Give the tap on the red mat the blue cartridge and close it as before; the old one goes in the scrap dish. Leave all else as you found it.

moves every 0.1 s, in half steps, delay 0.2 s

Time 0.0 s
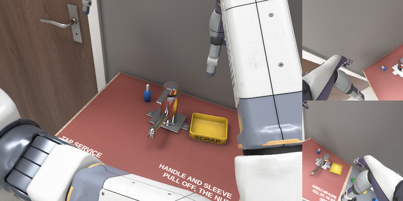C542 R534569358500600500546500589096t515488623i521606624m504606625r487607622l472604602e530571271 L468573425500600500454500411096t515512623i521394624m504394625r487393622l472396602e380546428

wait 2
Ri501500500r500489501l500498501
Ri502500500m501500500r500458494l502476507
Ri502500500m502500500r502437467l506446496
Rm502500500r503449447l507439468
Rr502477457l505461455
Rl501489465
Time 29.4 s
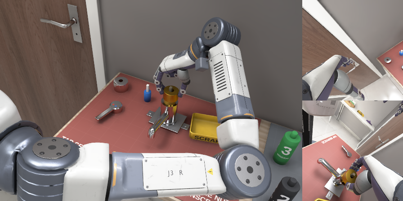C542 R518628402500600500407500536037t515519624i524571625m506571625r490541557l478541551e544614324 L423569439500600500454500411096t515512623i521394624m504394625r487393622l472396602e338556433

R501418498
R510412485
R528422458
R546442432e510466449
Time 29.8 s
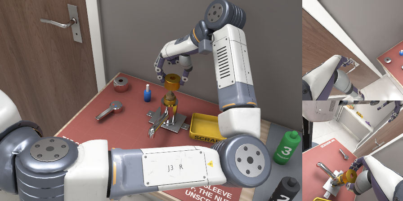C542 R518615401500600500407500536037t514519624i525571625m506571625r490543556l478541551e544610327 L423569439500600500454500411096t515512623i521394624m504394625r487393622l472396602e338556433

R560472415e511468418
R563498410e507482404
R559524412
R555544419
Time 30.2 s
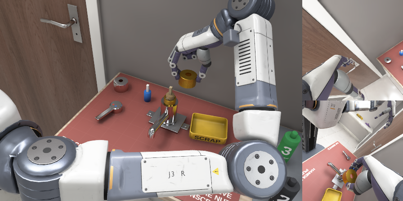C542 R528605387500600500407500536037t514519624i525571625m506571625r490543556l478541551e546603319 L423569439500600500454500411096t515512623i521394624m504394625r487393622l472396602e338556433

R552560426t504531491i497484496
R546574435
R538586444
R529596457
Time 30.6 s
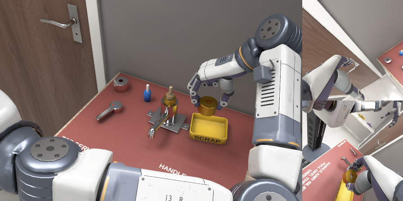C542 R539615371500600500407499536037t514519624i524571625m506571625r490543556l478541551e545604299 L423569439500600500454500411096t515512623i521394624m504394625r487393622l472396602e338556433

R521602468
R516604480
R509602487
R504592493
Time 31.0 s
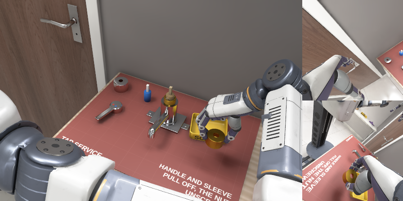C542 R545638362499600500407500536037t515519624i524571625m506571625r490543556l478541551e541602283 L423569439500600500454500411096t515512623i521394624m504394625r487393622l472396602e338556433

R502570497
R500544500t502518496i499490498m500491497
R500518500t500502500i500499500m500499500
Rt500498500i500502500m500502500
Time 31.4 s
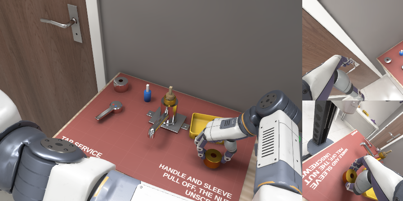C542 R546652361499600500407500536037t515519624i524571625m506571625r490543556l478541551e540603282 L423569439500600500454500411096t515512623i521394624m504394625r487393622l472396602e338556433

R500498500t500496500i500504500m500504500
Rt500492500i500509500m500509500r500499502l500499501
Rt500492500i500510500m500510500r500498504l500499503
Rt500496500i500507500m500506500r500497505l501498506
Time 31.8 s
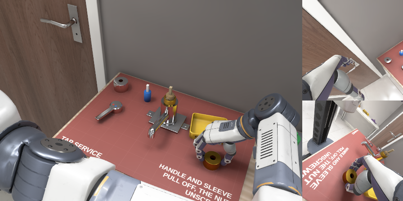C542 R546653361500600500407500536047t515514624i524576626m506576626r490543556l478541551e540603281 L423569439500600500454500411096t515512623i521394624m504394625r487393622l472396602e338556433

Rt501500500i500502500r500499506
R500496500t500502500l500500503
R500480500r500500504l500500503
R500456500t500506500i500496500m500495500r500500503l500500503
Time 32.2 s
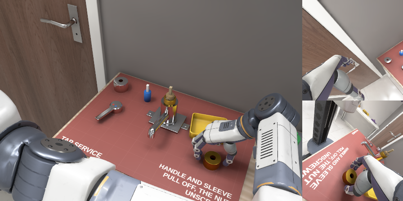C542 R546653361500600500407500536057t515510624i524582626m506582626r490541563l479539557e540603281 L423569439500600500454500411096t515512623i521394624m504394625r487393622l472396602e338556433

R498426503t500512500i500488500m500488500
R494406508t500512500i500488500m500488500
R489396517t500504499i499498499m500498499
R482396527t501516496i499493498m500493497r500500498l500500498
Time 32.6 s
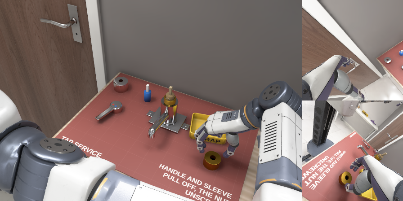C542 R545642362500600500407500536041t515518625i524575626m506574626r490541566l479539560e540602282 L423569439500600500454500411096t515512623i521394624m504394625r487393622l472396602e338556433

R474402538t500501500i500497500m500498500r500499500l501500500
R467410550t501513497i499490498m500491498r500500499l500500499
R458422563t499495502i500501501m500501502r500500501l500500501e517506586
R449436572m500502501e514498594
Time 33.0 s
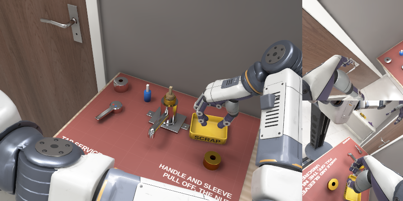C542 R541621368500600500407500536025t515528623i524568625m506568624r490540565l479539559e543604290 L423569439500600500454500411096t515512623i521394624m504394625r487393622l472396602e338556433

R443452582e509498595
R439470587e503502596
R440492590e497506590
R439514587e494508578
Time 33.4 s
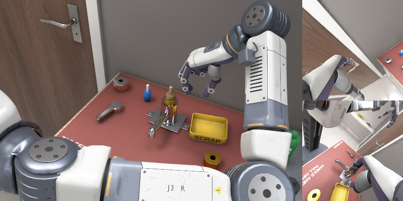C542 R529608385500600500407500536029t515525624i523569626m506569625r490540566l479539560e546605314 L423569439500600500454500411096t515512623i521394624m504394625r487393622l472396602e338556433

R449544572
R463566555
R480578530
R493578510t500506500i500495500m500495500
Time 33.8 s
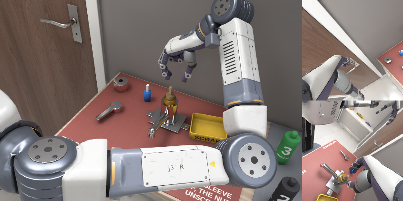C542 R518616401500600499407500536030t515525624i523569626m506569625r490540566l479539560e544608326 L423569439500600500454500411096t515512623i521394624m504394625r487393622l472396602e338556433

R500568500
R501554498t500506500i500494500m500495500
R500532500t500505500i500494500m500495500
Rt501500500i500497500m500495500
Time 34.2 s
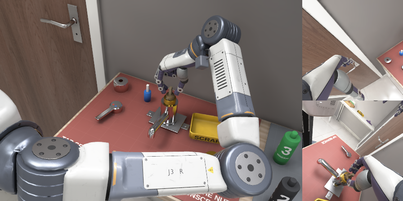C542 R517629402500600500407500536021t515530625i523565626m506565625r490540566l479539560e544613324 L423569439500600500454500411096t515512623i521394624m504394625r487393622l472396602e338556433

R500502500t501507498i500496499m500498499
Rt502523492i498490496m500492496r500500498l500500498
Rt504536485i497484494m499486493r500500497
Rt505540481i497481492m499484492l501500497
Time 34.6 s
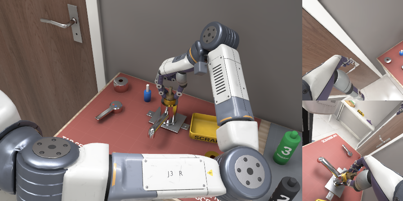C542 R517631402500600500407500536019t515529625i524562626m506562625r490540566l479539559e544615323 L423569439500600500454500411096t515512623i521394624m504394625r487393622l472396602e338556433

Ri497479492m499483492r500500497
Rr500500497l501501498
Rl501500498
R500498500t506537482r500500497l500500498
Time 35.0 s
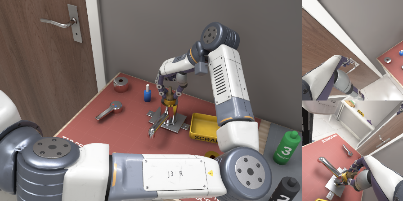C542 R518631402500600500407500536015t514532624i525562626m505562625r491540562l479539556e544615322 L423569439500600500454500411096t515512623i521394624m504394625r487393622l472396602e338556433

R500490500
R500480500m500482491r499500497l500500498
R500468500
R498468499
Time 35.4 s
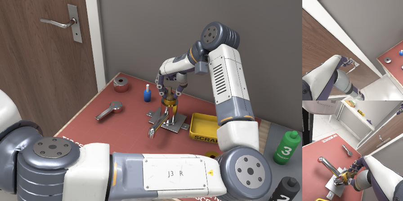C542 R518631402500600499407500536015t514532624i525562626m505562625r491540559l479540554e544615323 L423569439500600500454500411096t515512623i521394624m504394625r487393622l472396602e338556433

R498472499i495479491r500501499l500501499
hold
hold
Rr500501499l500501499
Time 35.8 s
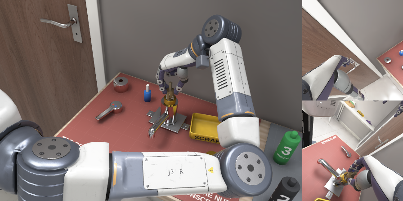C542 R518627402500600500407500536015t514532624i525562626m504562625r490541557l478540552e544613324 L423569439500600500454500411096t515512623i521394624m504394625r487393622l472396602e338556433

R498488499t505535483i496479491m502483491
R498474499t505533485i496480492m502484492r500501499l500501499
R498456499t504532486i496481493m501485493r500502499e502480508
R505446496t503531487i495482493m499485493e502478508
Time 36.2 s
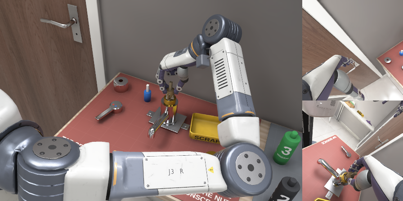C542 R518626402499600500407500536015t515532624i525562626m506562625r490542556l478541551e544613324 L423569439500600500454500411096t515512623i521394624m504394625r487393622l472396602e338556433

R516454491t503530487e501482506
R531480490498514499500e504488483
R545494487498530499500i497482493m500486493
R550502483500538500500t504529488
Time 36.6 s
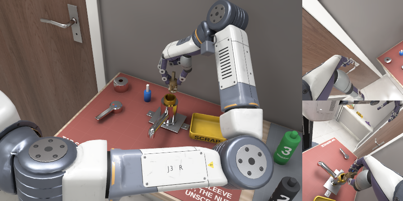C542 R520616401500600500407500537016t515532624i524563626m506563625r490543556l478542551e544609326 L422569439500600500454500411096t515512623i521394624m504394625r487393622l472396602e338556433

R548504482500538500500i497483493
R548510482500540500500
R547514484500540500500
R544518484500540500500
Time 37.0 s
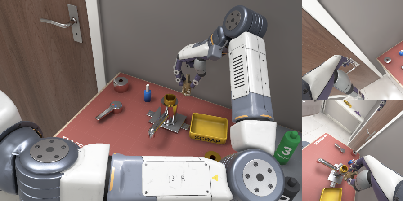C542 R531617397500600500422500563016t515532624i525562625m506563625r490543556l478542551e546608314 L423569439500600500454500411096t515512623i521394624m504394625r487393622l472396602e338556433

R544522484500538500500
R541526486501538498500
R538532487501540498500
R532536488500540500500
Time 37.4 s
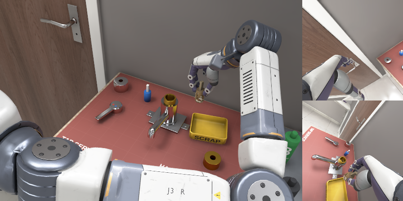C542 R539621394500600500440500580016t515532624i525562625m506563625r490543556l478542551e545608306 L423569439500600500454500411096t515512623i521394624m504394625r487393622l472396602e338556433

R528540490500538500500
R524544492500538500500
R519548493500540500500
R511548495500540500500
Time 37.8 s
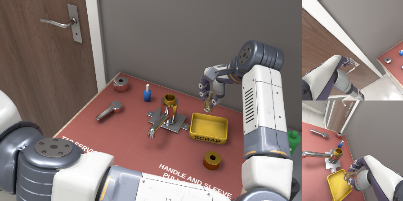C542 R546629392500600500464500593016t515532624i525562625m506563625r490543556l478542551e544607296 L423569439500600500454500411096t515512623i521394624m504394625r487393622l472396602e338556433

R507548497501536498500
R503530499501524498500
R500512500
hold
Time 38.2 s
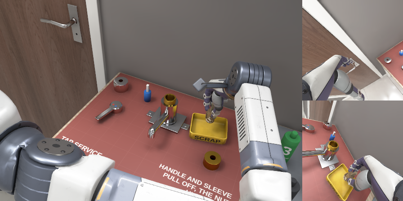C542 R548639391500600500491500600016t515532624i525562625m506563625r490543556l478542551e542605288 L423569439500600500454500411096t515512623i521394624m504394625r487393622l472396602e338556433

hold
hold
R500520500
R500540500
R500548500
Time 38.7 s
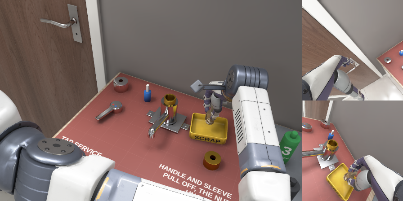C542 R548639391500600501492500600016t515532624i525562625m506563625r490543556l478542551e542605287 L423569439500600500454500411096t515512623i521394624m504394625r487393622l472396602e338556433

R500538500t503522492i497487495m499490495
R500522500t501508498i499495499m500496499
Rt500499500i500501500m500501500
Rt500497500i500503500m501503500
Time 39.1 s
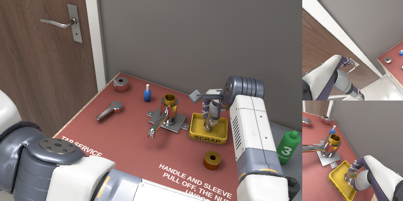C542 R548647391500600500492500600016t515532624i525562625m506563625r490543556l478542551e542606286 L423569439500600500454500411096t515512623i521394624m504394625r487393622l472396602e338556433

Rt500496500i500505500m500505500
Rt500493500i499507500m500508500r500498504l501498502
Rt500495500i499505500m500505500l501497503
Rt500497500i499502500m500501500r500498507l500499503
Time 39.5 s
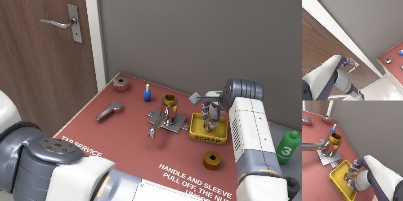C542 R548648391500600500492500600023t515528624i525566626m506566625r490543556l478542551e542606286 L423569439500600500454500411096t515512623i521394624m504394625r487393622l472396602e338556433

R500486500t500497500i499503500m500502500r500500504l500499506
R500464500r500500503
R497438501r500500502
R495418504l501500502
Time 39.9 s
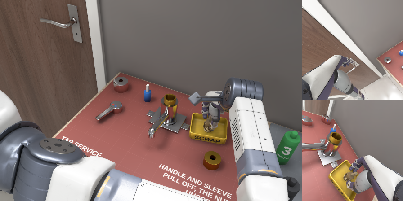C542 R548647391500600500492500600032t514523624i524571626m506570625r490541562l478539555e542606286 L423569439500600500454500411096t515512623i521394624m504394625r487393622l472396602e338556433

R479414517500510500500r500500502e509496530
R452424535499524502500e513500549
R428444553499534502500r500500502e515506570
R416462564500538500500r500499501
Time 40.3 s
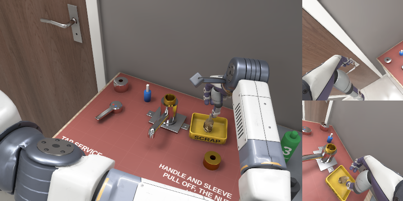C542 R546632393500600501495499600037t514521624i524573626m506573625r490541564l479539559e543605290 L423569439500600500454500411096t515512623i521394624m504394625r487393622l472396602e338556433

R414476567500540500500
R411488568500540500500
R409502567500540500500
R408512568500540500500
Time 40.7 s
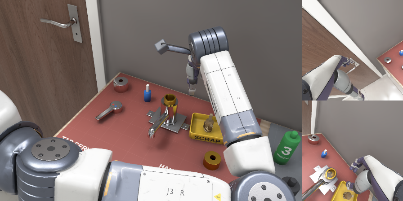C542 R530623405500600500520500598037t514521624i524573626m506573625r490540566l479539560e546607307 L423569439500600500454500411096t515512623i521394624m504394625r487393622l472396602e338557433

R412524566500540500500
R417538562500538500500
R434548547500538500500
R457554531500540500500
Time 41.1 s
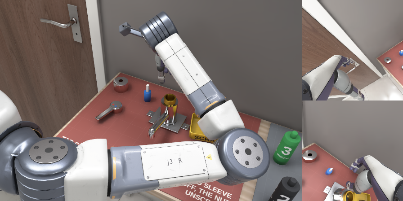C542 R512625418500600500547500588037t514521624i524573626m506573625r490540566l479539560e543610332 L423569439500600500454500411096t515512623i521394624m504394625r487393622l472396602e338556433

R477546516500556500500e478496555
R491524506499584502500e474450564
R497504501500604500500e473400569
R499498502500606500500e461366565
